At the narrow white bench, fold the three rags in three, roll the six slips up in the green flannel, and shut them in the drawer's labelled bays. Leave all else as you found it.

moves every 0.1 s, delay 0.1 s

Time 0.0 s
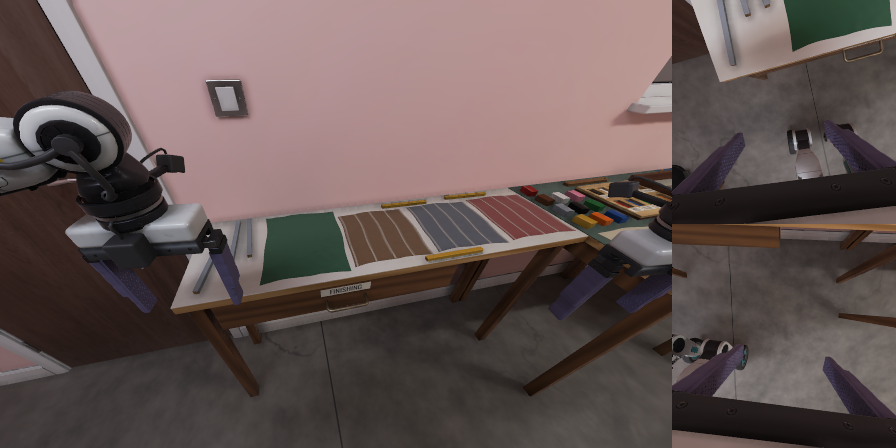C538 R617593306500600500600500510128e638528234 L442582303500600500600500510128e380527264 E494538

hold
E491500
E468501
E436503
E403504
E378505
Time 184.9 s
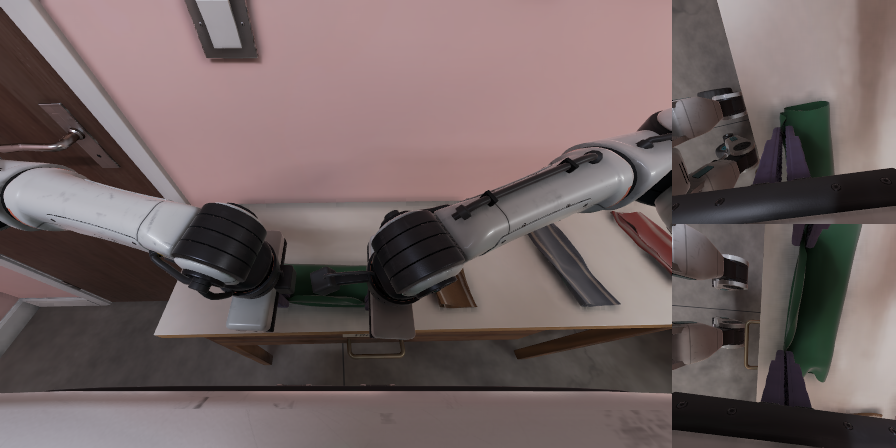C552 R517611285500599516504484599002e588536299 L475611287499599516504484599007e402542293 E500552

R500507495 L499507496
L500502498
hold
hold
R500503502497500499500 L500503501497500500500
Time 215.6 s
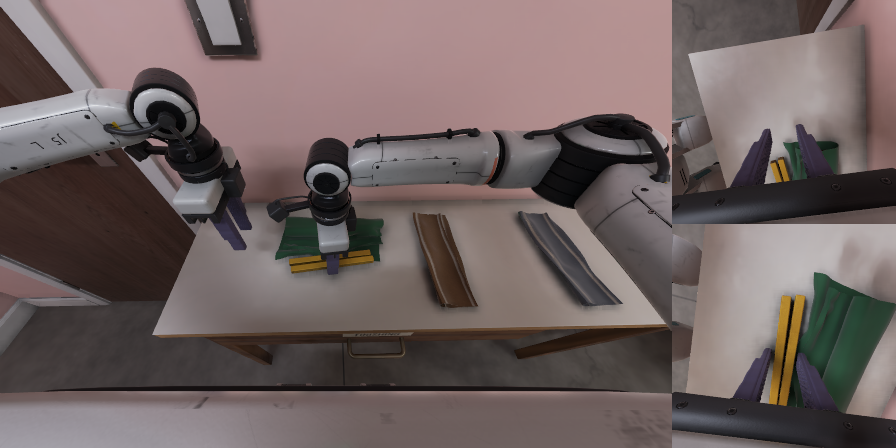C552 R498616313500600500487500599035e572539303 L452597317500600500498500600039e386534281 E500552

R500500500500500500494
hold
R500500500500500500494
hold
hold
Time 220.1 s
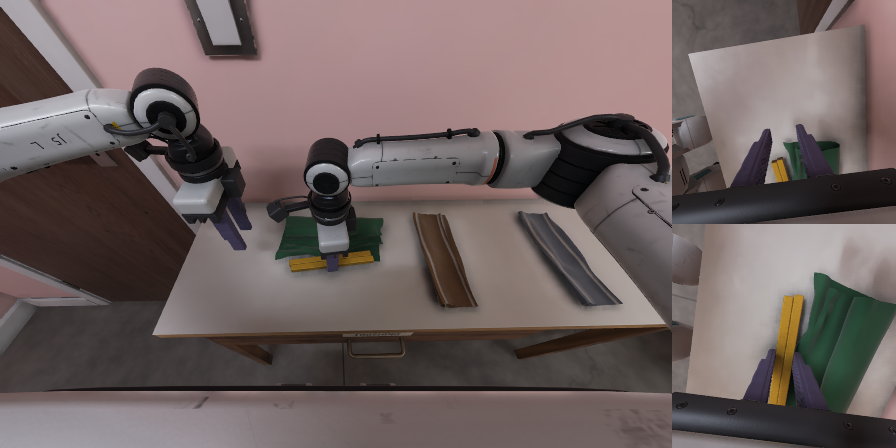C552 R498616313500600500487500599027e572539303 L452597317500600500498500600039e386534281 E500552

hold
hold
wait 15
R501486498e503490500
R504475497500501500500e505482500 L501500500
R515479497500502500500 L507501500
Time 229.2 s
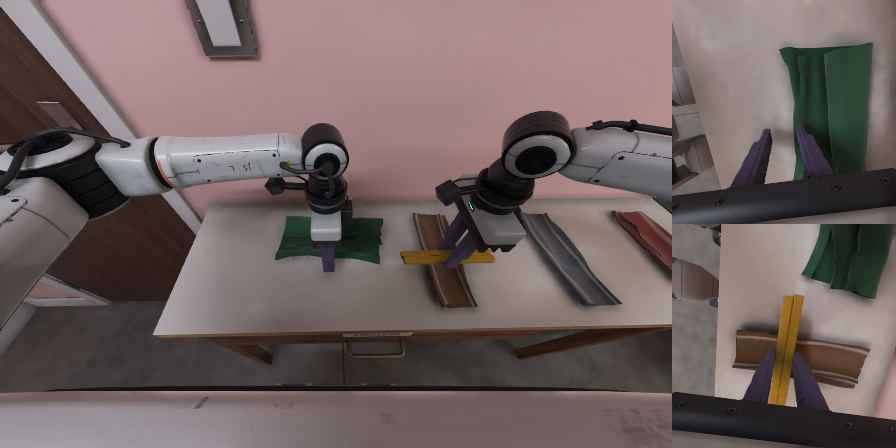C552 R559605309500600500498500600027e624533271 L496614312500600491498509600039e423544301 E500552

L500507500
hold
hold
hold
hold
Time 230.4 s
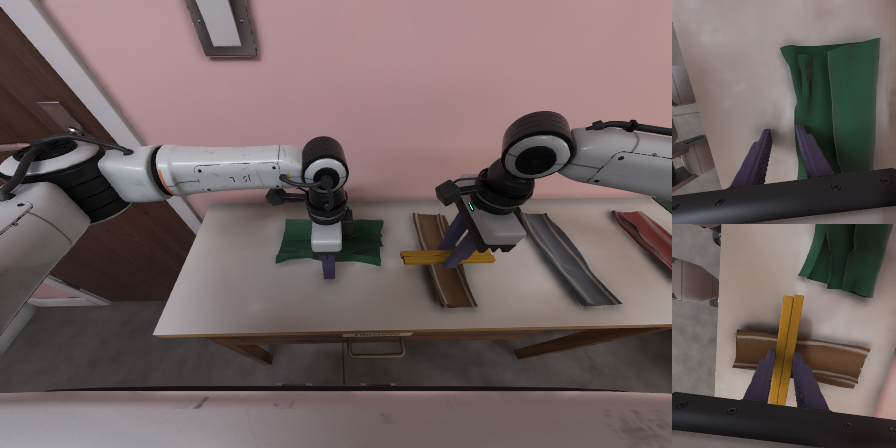C552 R559605309500600500498500600027e624533271 L497616308500600492498508600039e422545301 E500552

L499503484e500498500
L499503483e499503499
L500503483e499504499
L500503483
L499503484
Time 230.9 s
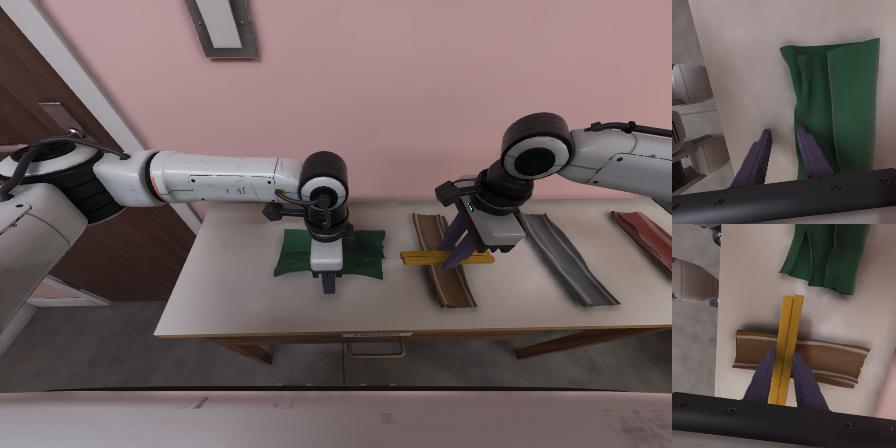C552 R559606310500600500498500600027e624533271 L497617301500600493498507600039e422545301 E500552

L499503490
hold
hold
hold
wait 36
L499503490
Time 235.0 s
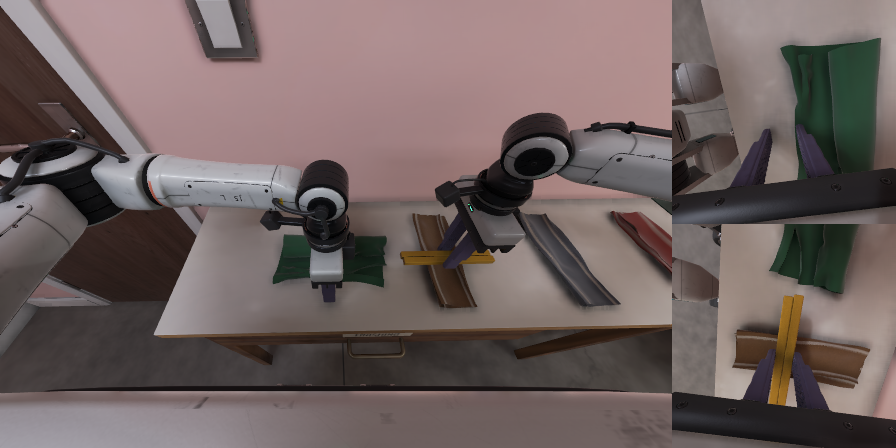C552 R559606310500600500498500600027e624533271 L497617297500600492499508600039e422546301 E500552

L500503482
L500503479
L500503479
L499503480
L499503480
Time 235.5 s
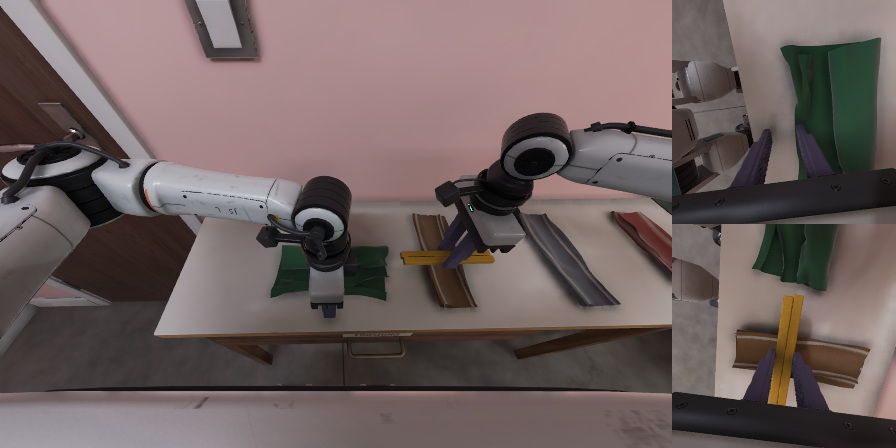C552 R559606309500600500498500600027e624533271 L497617288500600492498508600039e422546301 E500552

L500503479
L500503479
L499503479
L499502481
L499498488
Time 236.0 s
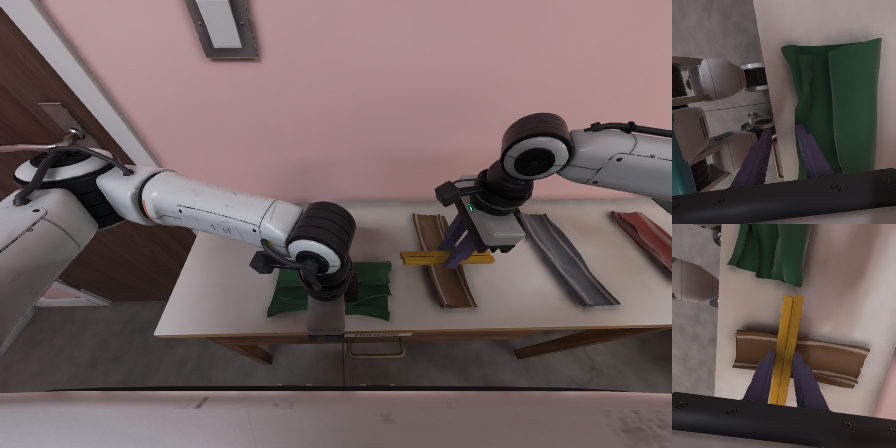C552 R559606309500600500498500600027e624533271 L497617278501600492498508600039e424548301 E500552

L499492497
L500489508
L500489515
L500489517
L500491516
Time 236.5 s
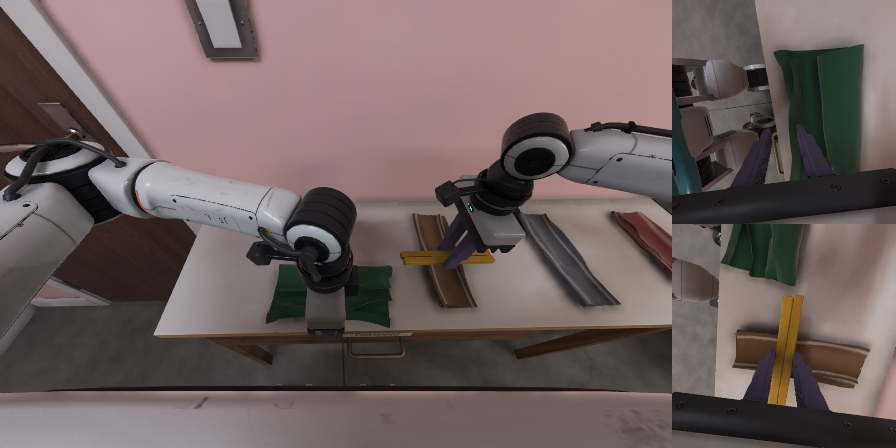C552 R559606309500600500498500600027e624533271 L497611281500600491498509600039e423545301 E500552

L500494510
hold
hold
hold
hold
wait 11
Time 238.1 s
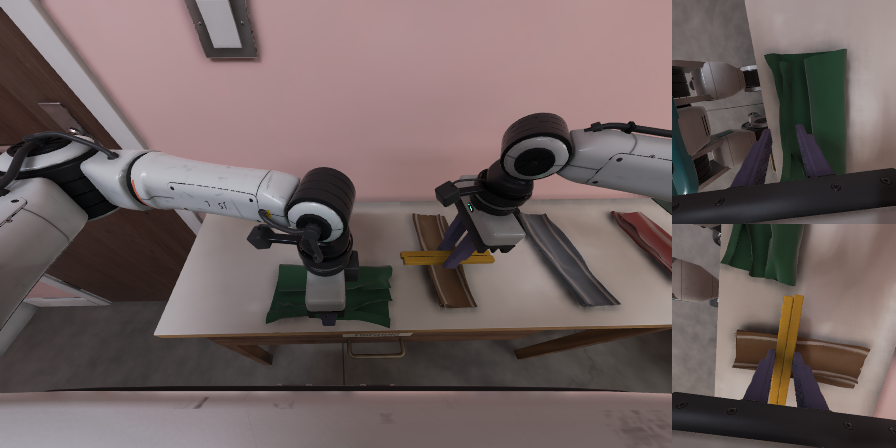C552 R559606309500600500498500600027e624533271 L497610284500600491498509600039e423544301 E500552

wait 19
R497500502500507500500 L497500500
R494500503500515500500 L494499501501500500500
R492500504500517500500 L492499502
R492500504500517500500 L492499502501500500500
R492500504500517500500 L493499501501500500500
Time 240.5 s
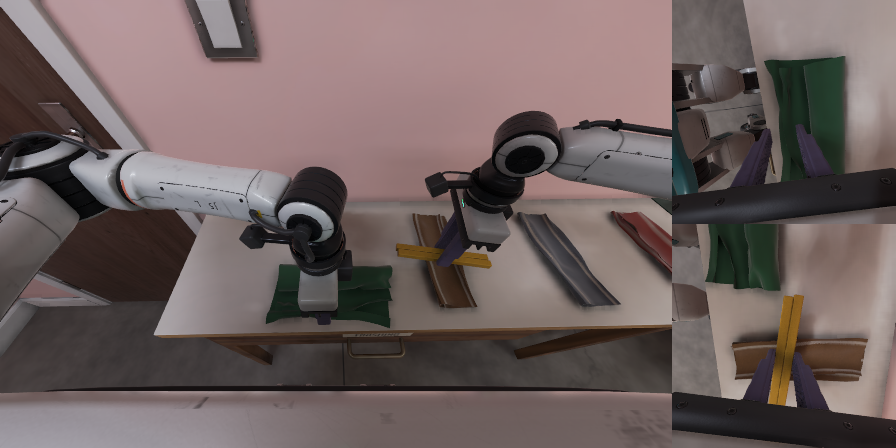C552 R557606311500600500519500598027e622534273 L495610284500600492498508600039e420543301 E500552

R492500503500517500500e495497506 L493499501
R493501503500517500500 L493499501501500501500
R492500504500517500500 L493499501502500501500
R492500504500517500500 L493499502
R493500504500517500500 L492499502501500500500
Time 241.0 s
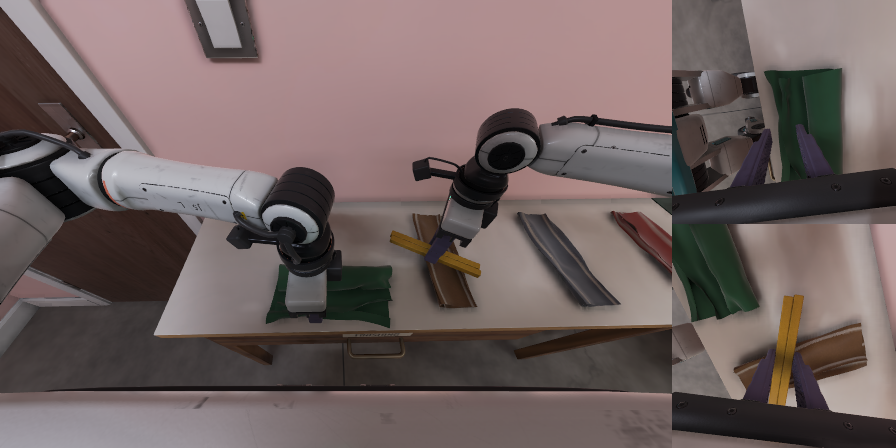C552 R552606313500600500553500585027e618533278 L490609285500600495498505600039e416542300 E500552

R493500503500516500500 L493499501
R493501503500516500500 L493499501501500500500
R492502504500517500500 L492499502
R493503504500517500500 L491500502501500500500
R493503503500517500500 L490500502
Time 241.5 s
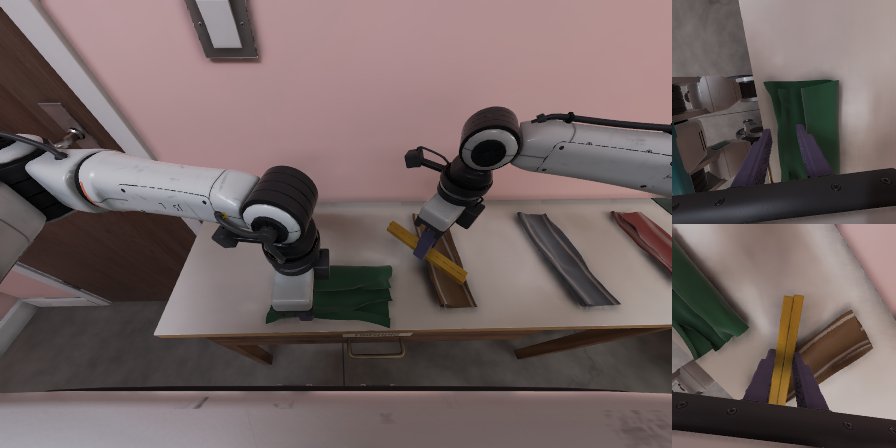C552 R548607315500600500577500564027e615534282 L486609286500600497498503600039e411542298 E500552

R493504503500517500500e496500505 L490500502501500500500
R493504504500517500500e495499505 L490500502
R493503504500516500500e495500505 L490500502
R493503504500516500500e495500505 L490500502501500500500
R493504504500517500500 L490500502
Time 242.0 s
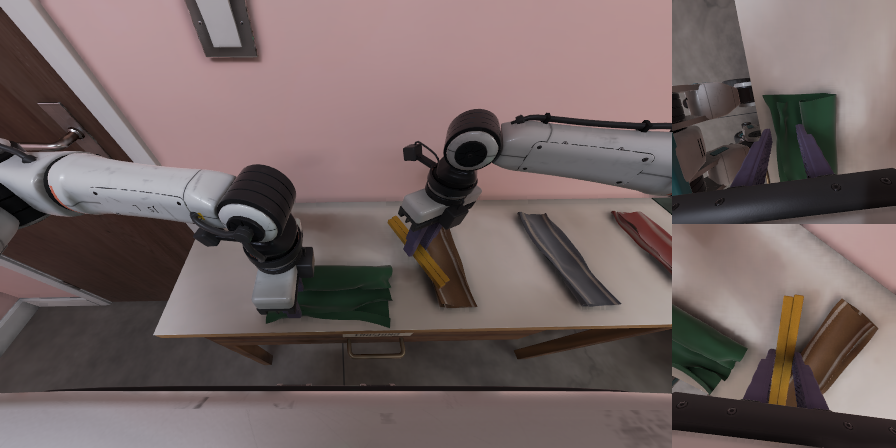C552 R545609317500600500592500539027e612534284 L481608287500600498498502600039e406541296 E500552

R493504503501517500500 L490500502
R493504503501517500500 L490500502
R493503504500517500500 L490500502501500500500
R493505504500515500500 L490500502
R496513502500509500500 L494500501
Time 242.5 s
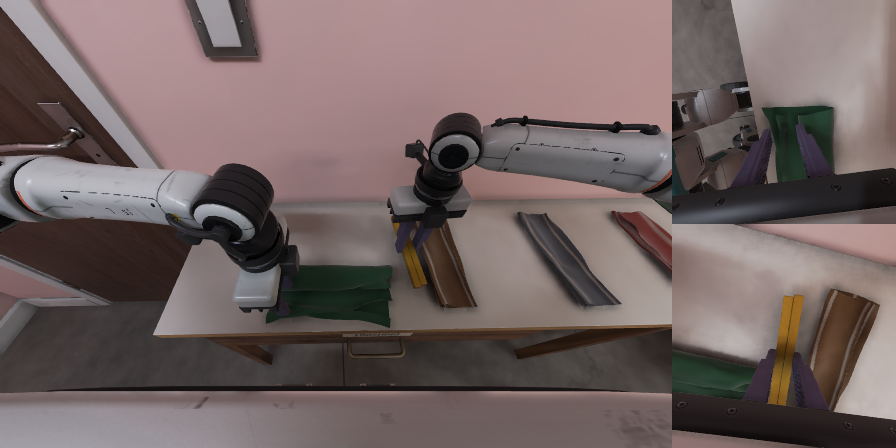C552 R541611319500600500600500507027e609535287 L475608288500600499498501600039e401541293 E500552

R499520500
R500514500
R500504500
hold
hold
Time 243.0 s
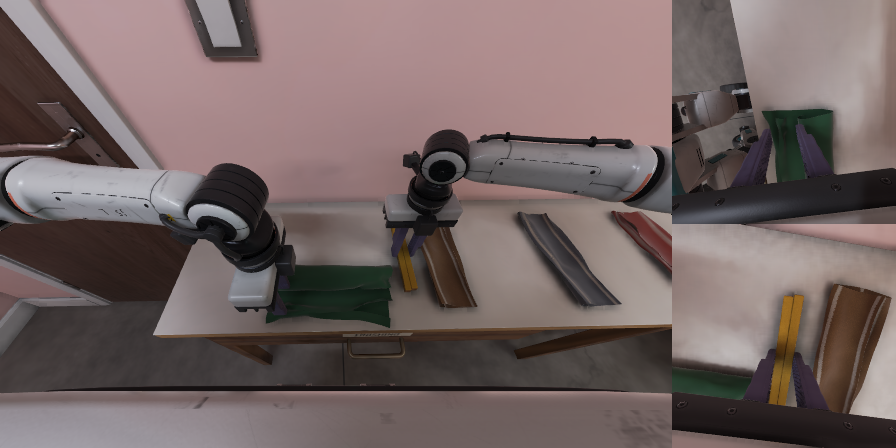C552 R540617319500600500600500502027e608539288 L474608288500600500498500600039e399541292 E500552

hold
hold
R500500500500500500511
hold
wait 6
R500486501
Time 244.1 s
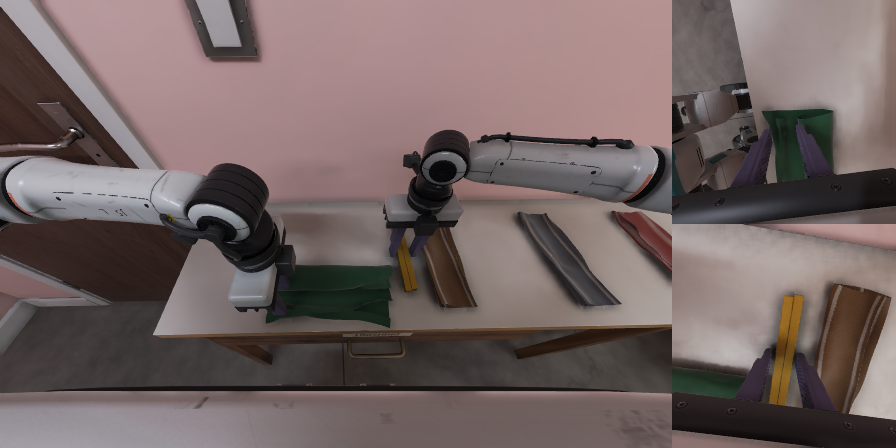C552 R540617319500600500600500502038e608539288 L474608288500600500498500600039e399541292 E500552

R500474500500499500500
R498479496500493500500
R496491491500486500500e501492500
R495495490500482500500
R494495490500481500500
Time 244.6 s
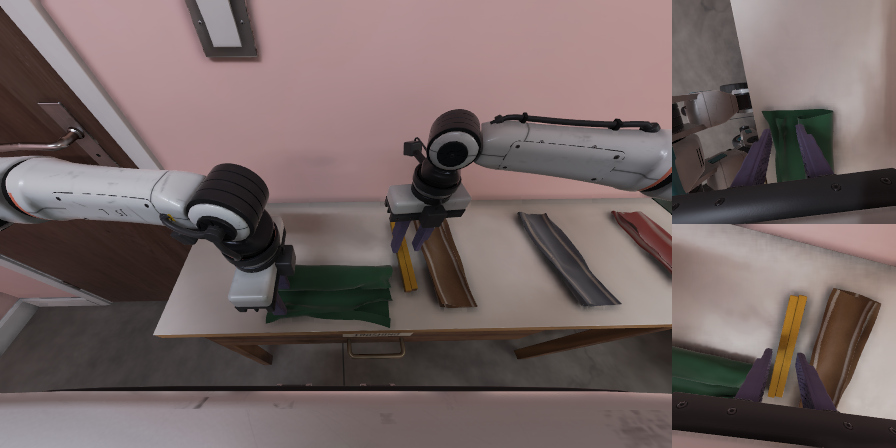C552 R539609317500600500599500513038e608535288 L474608288500600500498501600039e399541292 E500552

R494496489499482500500
R495496489499482500500
R495496490500482500500
R495495490500482500500
R495495490500482500500
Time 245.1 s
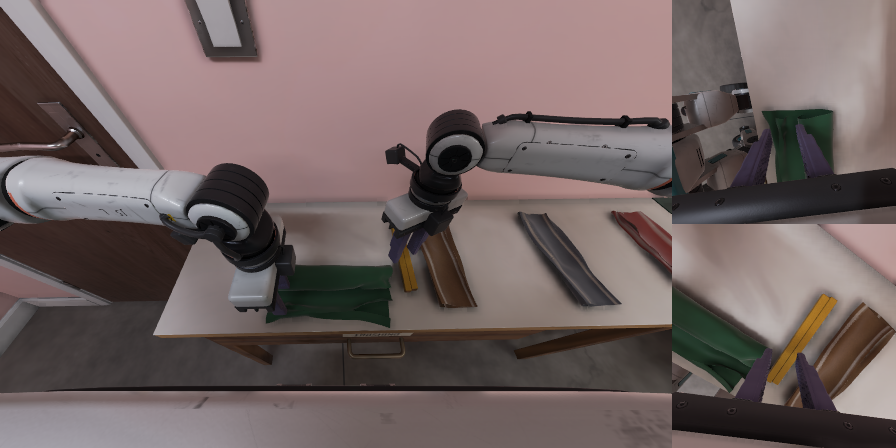C552 R536606311500600500587500550038e607533288 L474608288500600500498500600039e399541292 E500552

R495496490500482500500
R494499489500483500500
R492501489500484500500
R491502489500484500500e495499504
R492502488499484500500e494499504
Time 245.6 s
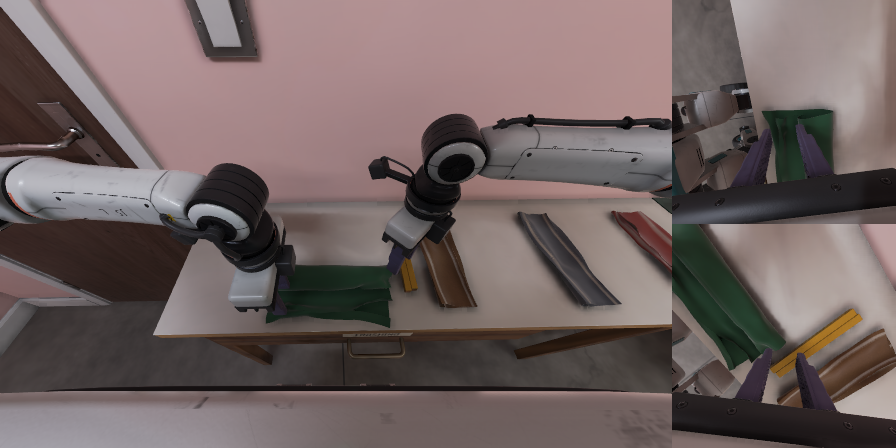C552 R533605306500600500568500573038e606533289 L474608288500600500498500600039e399541292 E500552

R492502488499484500500e494499504
R492502488500484500500
R491502488500484500500
R491502489500484500500
R492502489500484501500
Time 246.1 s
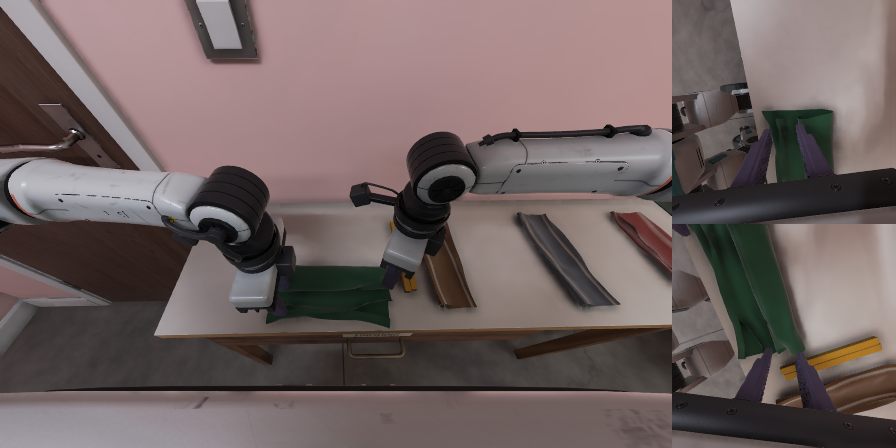C552 R528607299500600500539500592038e602534292 L474609288500600499498501600039e399541292 E500552

R492502488500484501500
R492502488500484500500
R492502488500484500500
R492502489500484500500
R492502490500486500500
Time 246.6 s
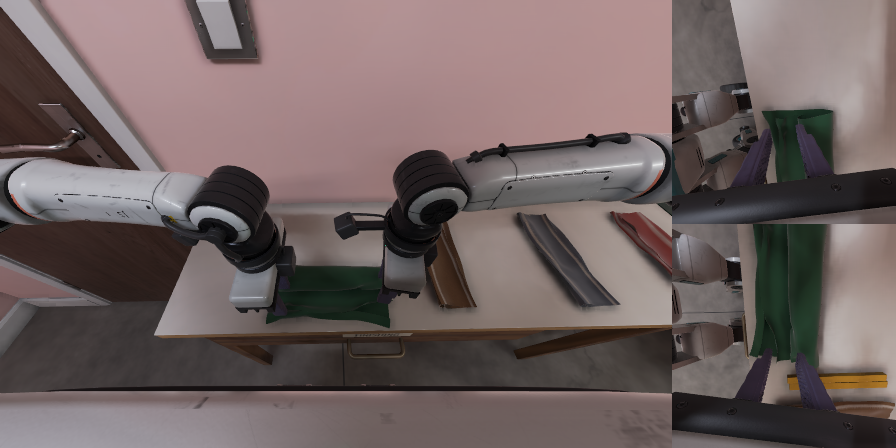C552 R524608293500600500512500599038e599535294 L474609288500600500498500600039e399541292 E500552

R495501493499491500500
hold
R500500500500500500500
hold
R500500500500500500494 L500501500500500500494
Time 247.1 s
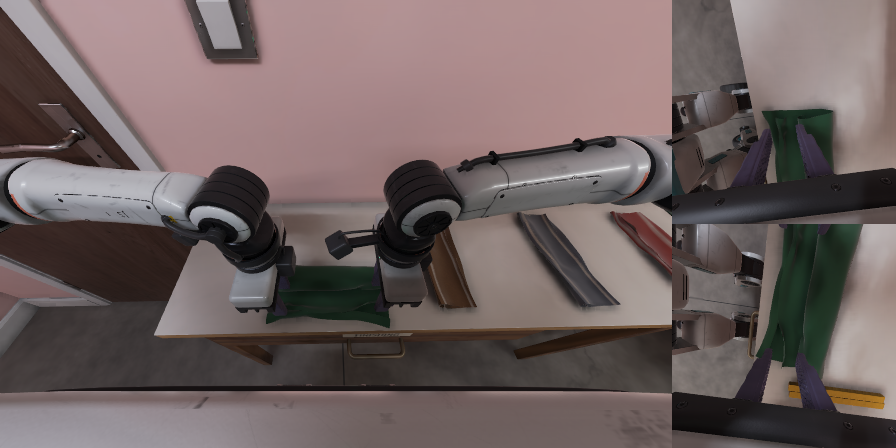C552 R522608290500600500498500600038e596535295 L474609288500600500498500600039e399541292 E500552

R501504500 L499504499
R502508500 L498507498
R502510500 L498509498
R501510500500500500494 L498509498500500500494
R501510500500500500494 L499509498
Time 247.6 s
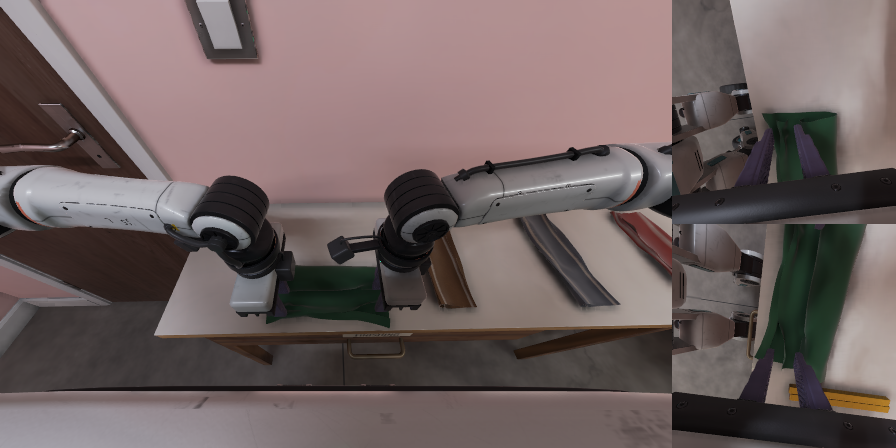C552 R522612290500600500498500600029e597537295 L474612288500600500498500600027e398543291 E500552

R500509501500500500496e500502500 L499509499
R500509500e498500501 L500509500
R500509500e499503500 L500508500e502502501
R500505500 L500504500e502498501
L500500501500500500497e501498500
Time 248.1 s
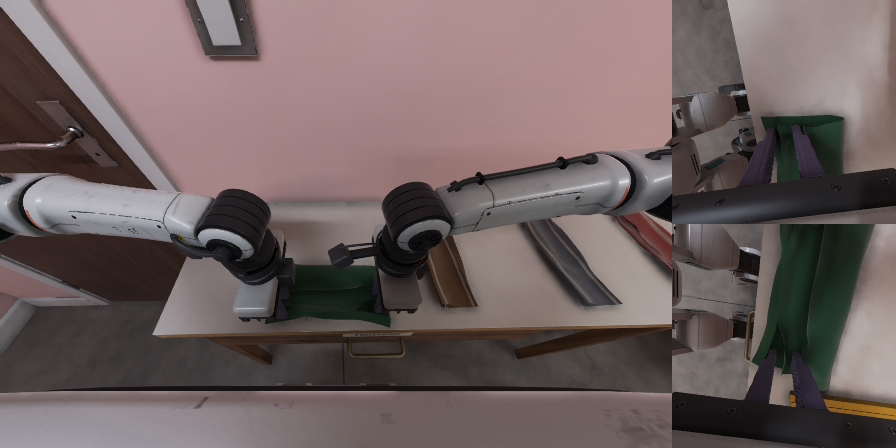C552 R522616290500600499498501600025e597538295 L473616287500600500498500600027e398544291 E500552

L500501500500500500500
hold
hold
hold
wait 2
R500500500500500500496 L500500500500500500496
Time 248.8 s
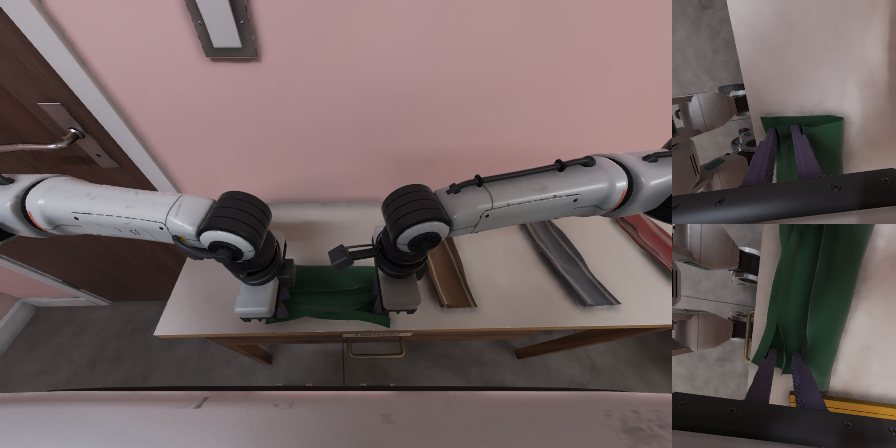C552 R522616290500600500498500600025e597538295 L473616287500600500498500600024e398544291 E500552

hold
L500500500500500500496
hold
L500500500500500500496
R500500500500500500496
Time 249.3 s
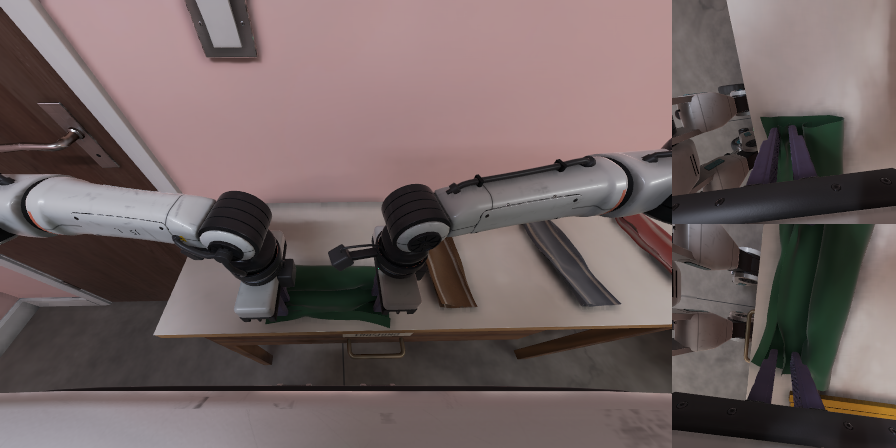C552 R522616290500600500498500600021e597538295 L473616287500600500498500600012e398544291 E500552

L500500500500500500497
R500500500500500500496
L500500500500500500497
R500500500500500500497
L500500500500500500497
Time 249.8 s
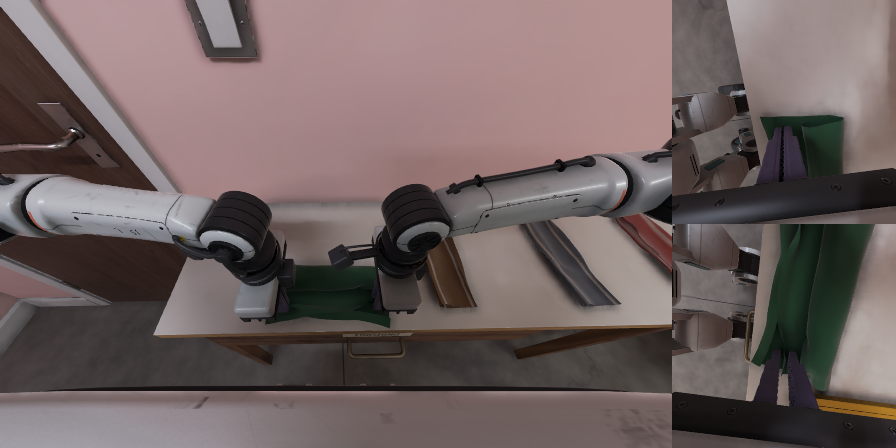C552 R522616290500600500498500600013e597538295 L473616287500600500498500600002e398544291 E500552

R500500500500500500497
hold
R500500500500500500497 L500500500500500500505
hold
hold
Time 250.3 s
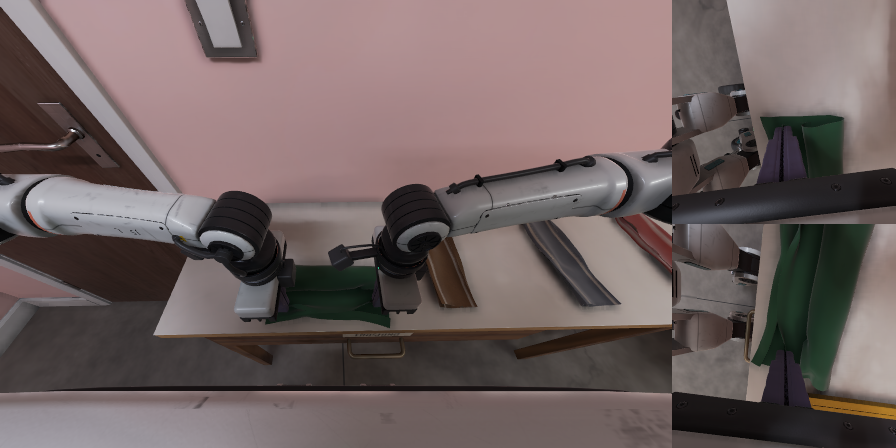C552 R522616290500600500498500600002e597538295 L473616287500600500498500600002e398544291 E500552

hold
hold
R500500500500500500505
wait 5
R500490502 L500490502
R500481504 L500481504
R500478505 L500477504
R500478505 L500478505
R500479508 L500479508
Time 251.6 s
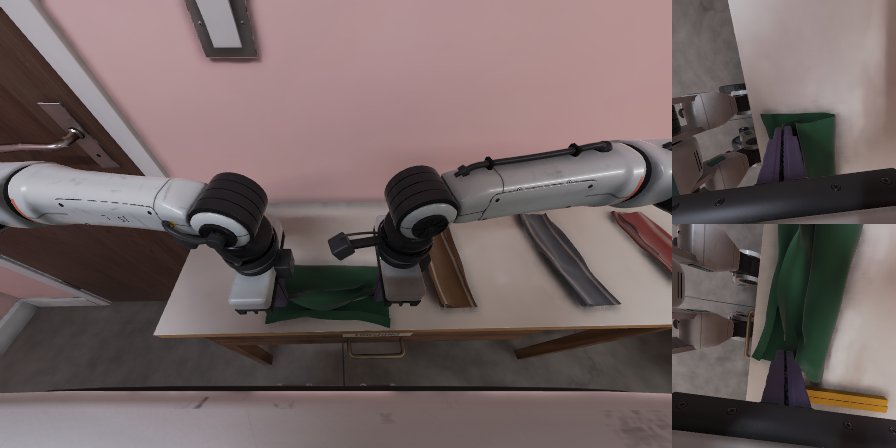C552 R522608291500600500498500600002e597534295 L473608289500600500498500600002e398539291 E500552

R500481511 L499481511
R500482513 L499482513
R499482513 L500482513
R499481513 L500481513
R500482514 L500482513
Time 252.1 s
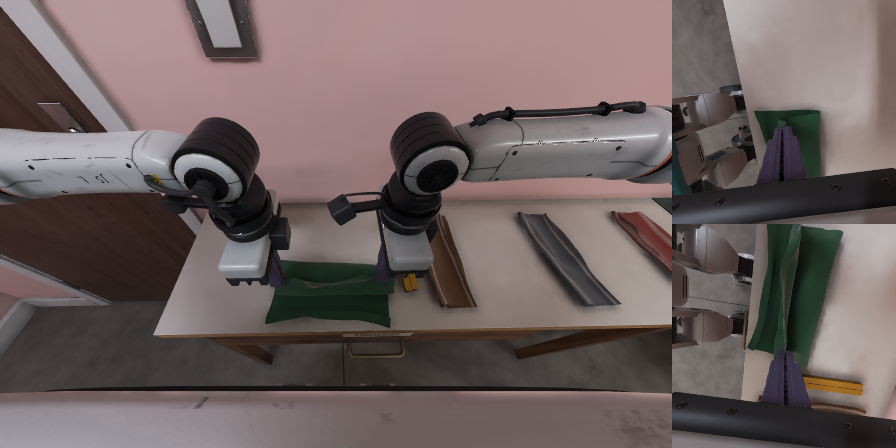C552 R522598298500600499498501600002e597528294 L473598295500600499498501600002e398534292 E500552

R500485519 L499484519
R500488524 L500488525
R499489527 L500489527
R499490527501500500500e494492502 L499490527
R499496525502500500500 L499496525502500500500
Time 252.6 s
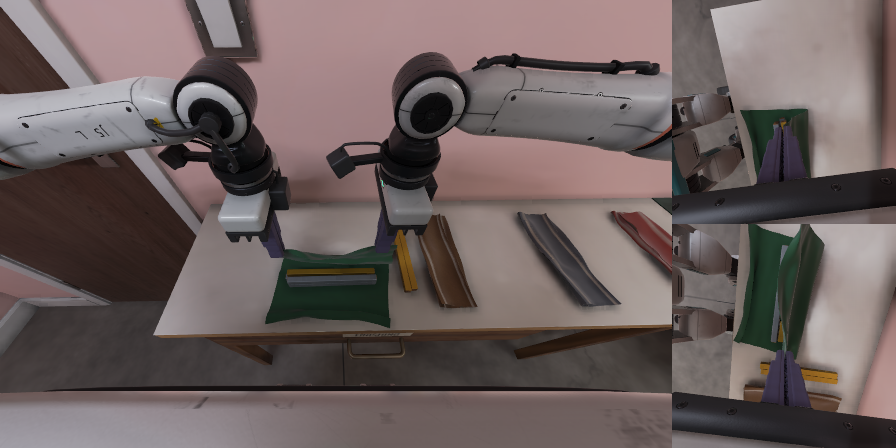C552 R522590310500600499498501600002e595525295 L473590307500600499498501600002e400531293 E500552

R500503523503500500500 L499504523503500500500
R500507522 L500507522503500500500
R500507522503500500500 L500507521503500500500
R499507521503500500500 L500506522
R499507521503500500500 L499507521502500500500
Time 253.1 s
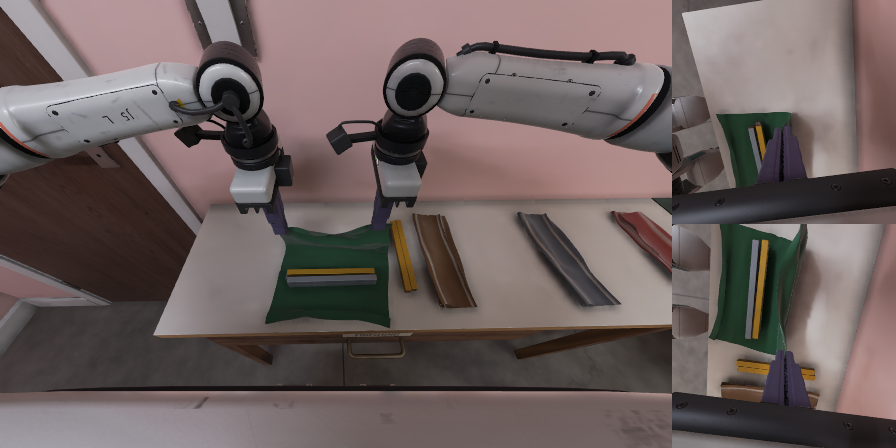C552 R522592322500600503498497600002e593527296 L473592320500600503498497600002e402532294 E500552

R500511520503500500500 L499511520504500500500
R500515518504500500500 L500516518504500500500
R500517517504501500500 L500517516504500500500
R499517517504500501500 L500517517504500500500
R499517516504500501500 L499517517505500500500
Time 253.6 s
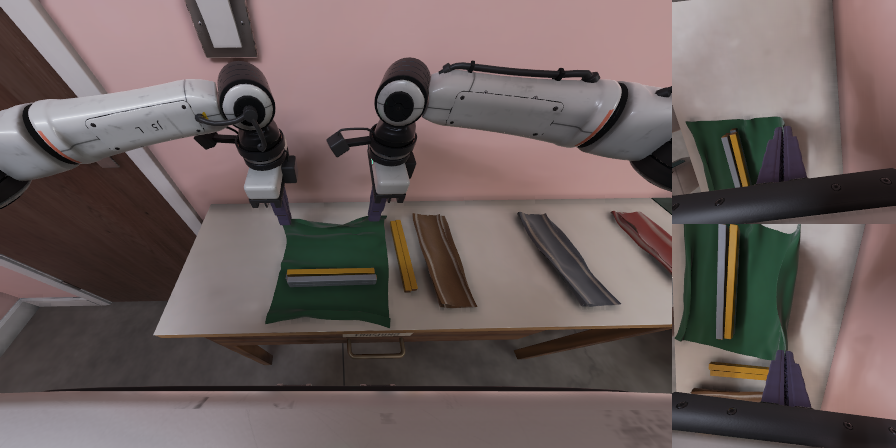C552 R522599333500600509499491600002e591531298 L472599330500600509498491600002e404536295 E500552

R500516515505500500500 L500516516504500500500
R500510510 L500509510
L500503503501500500500
hold
hold
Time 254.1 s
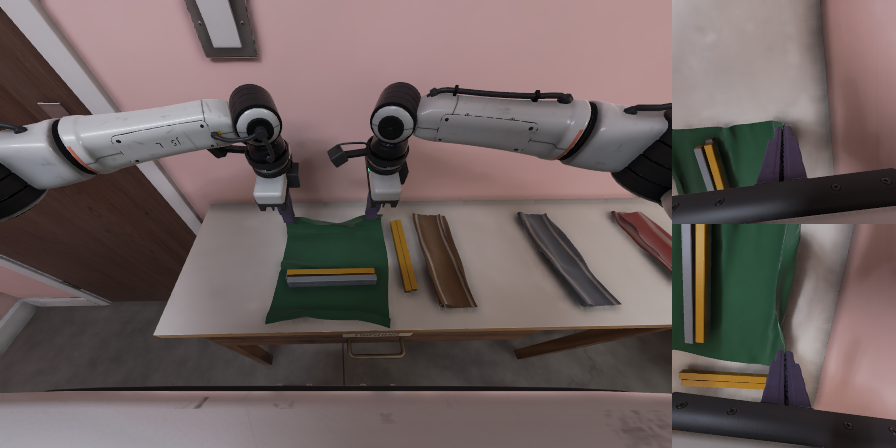C552 R521605338500599514498486599002e590533298 L472605336499599514498486599002e404538295 E500552

hold
R500506505501500500500 L500506504501500500500
R500511509503500500500e498502501 L500511509503500500500
R500514511504500500500 L500514511504500500500
R500513511504500501500 L500513511504500500500
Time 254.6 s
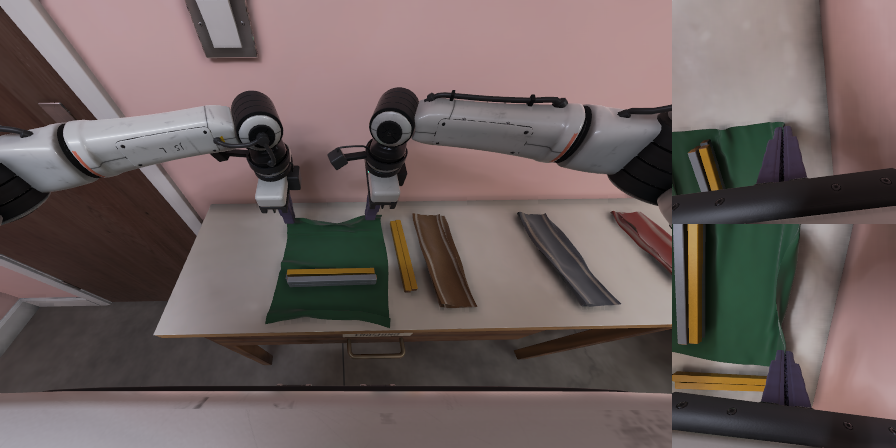C552 R521607340500599516498484599002e590534298 L472607337499599515498485599002e405539295 E500552

R500513508503500501500 L500513509503500500500
R500512507503500500500 L500512507503500500500
R499512507 L500511507503500500500
R499511506502500500500 L499510506502500500500
R500506504 L500507504
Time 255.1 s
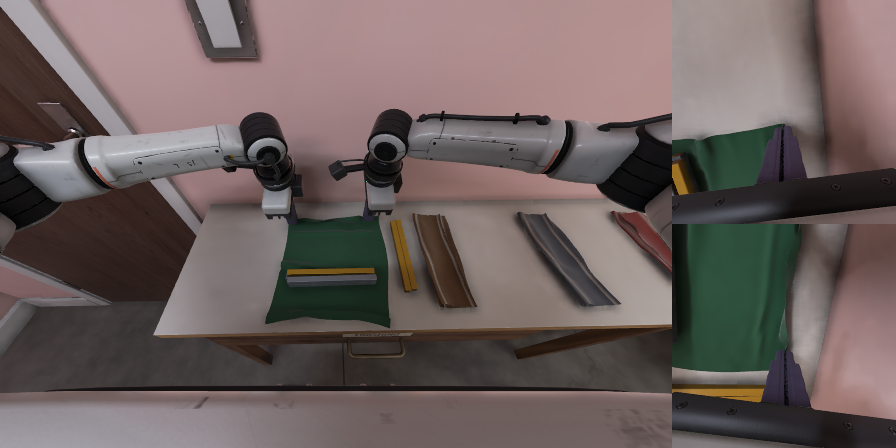C552 R521615345500598521498479598002e588538299 L472615343499598522498478598002e406543295 E500552

R501502501 L500503501501500500500
L500500500
R500500500
hold
hold
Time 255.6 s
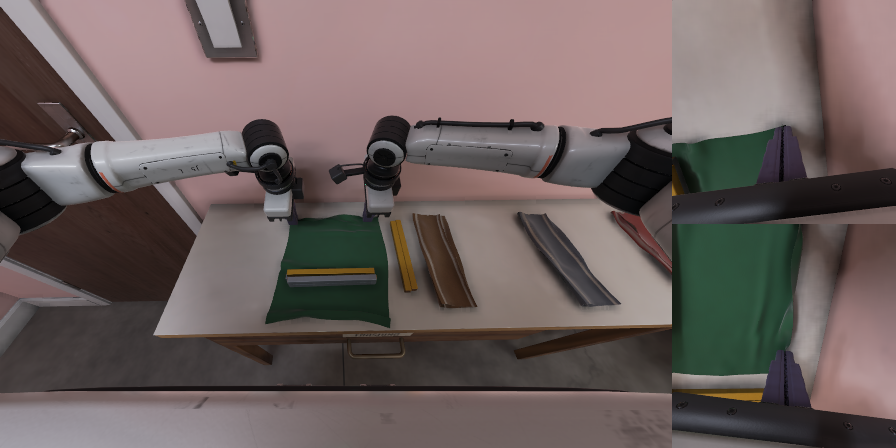C552 R521616346499597522498478597002e589538298 L472616343499597523498477597002e406543295 E500552

R500501505502500500500 L500501505502500500500
R500501509504500500500 L500502509503500500500
R500501507 L499502507502500500500
Le499496500
hold
